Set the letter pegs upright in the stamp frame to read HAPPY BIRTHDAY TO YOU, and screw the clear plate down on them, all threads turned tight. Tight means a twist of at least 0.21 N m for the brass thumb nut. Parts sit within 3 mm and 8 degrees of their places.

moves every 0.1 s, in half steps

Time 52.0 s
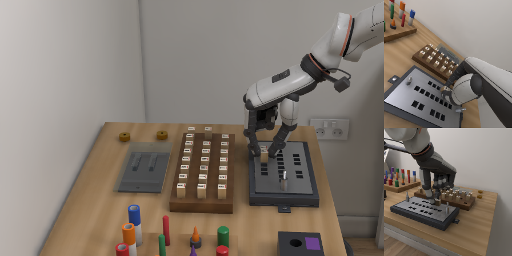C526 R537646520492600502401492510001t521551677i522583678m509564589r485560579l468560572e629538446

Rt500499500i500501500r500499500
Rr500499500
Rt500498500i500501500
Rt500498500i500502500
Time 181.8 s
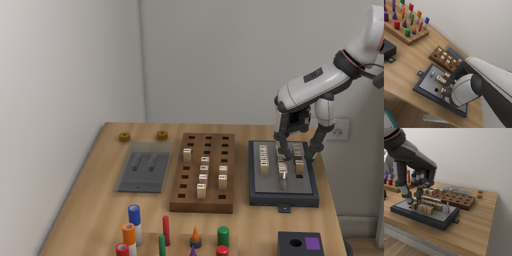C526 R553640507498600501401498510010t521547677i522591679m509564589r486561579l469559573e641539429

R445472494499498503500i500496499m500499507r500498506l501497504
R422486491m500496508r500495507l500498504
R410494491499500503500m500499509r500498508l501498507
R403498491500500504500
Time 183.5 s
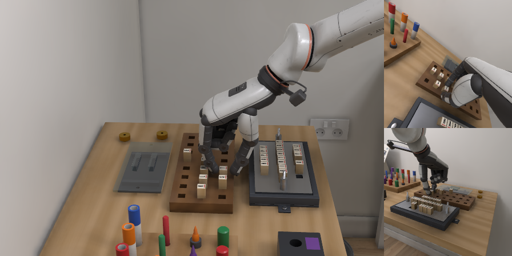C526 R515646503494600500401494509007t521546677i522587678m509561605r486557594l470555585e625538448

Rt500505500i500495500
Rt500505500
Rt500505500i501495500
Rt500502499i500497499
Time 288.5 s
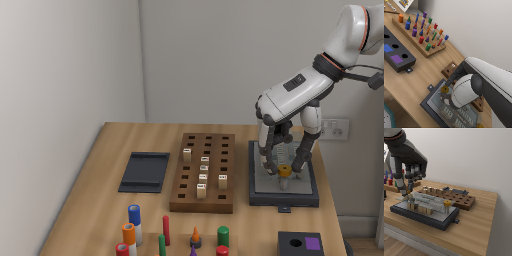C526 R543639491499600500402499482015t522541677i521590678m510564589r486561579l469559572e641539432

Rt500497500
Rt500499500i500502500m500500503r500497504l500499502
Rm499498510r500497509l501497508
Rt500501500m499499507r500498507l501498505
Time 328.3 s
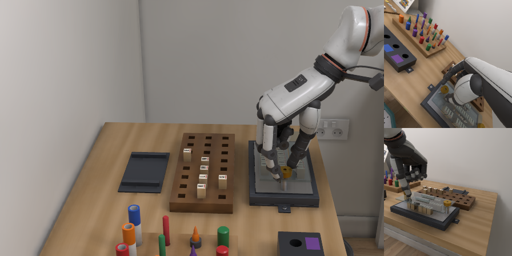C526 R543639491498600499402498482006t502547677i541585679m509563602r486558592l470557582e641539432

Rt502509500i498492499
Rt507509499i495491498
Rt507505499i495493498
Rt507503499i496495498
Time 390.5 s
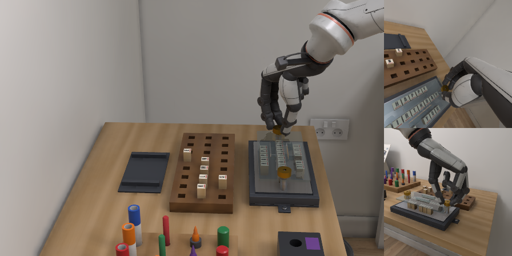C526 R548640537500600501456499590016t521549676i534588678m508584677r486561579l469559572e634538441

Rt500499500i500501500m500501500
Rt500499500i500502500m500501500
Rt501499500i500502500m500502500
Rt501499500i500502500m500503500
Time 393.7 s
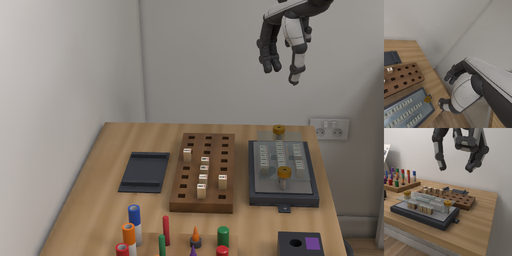C526 R548609543500600501457499590060t521526676i533607678m509607678r486557594l469555584e635538438

done
